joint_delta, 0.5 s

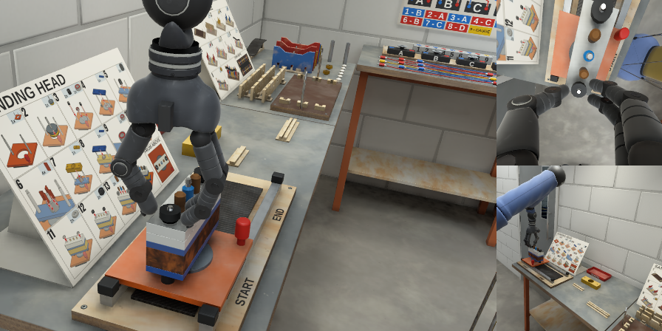R joints 123 7 -122 108 -54 23 4, 664 102 185, 0 1 -100, -99 -11 0, 34, tips 0 -30 176, 15 27 178, -15 27 178. Torso joints 710. Base. Camera 494 626 521, 12 -89 -44, -98 -19 10

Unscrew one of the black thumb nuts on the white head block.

R491525519528477483679501t500499500i500500500m500500500 B500500500
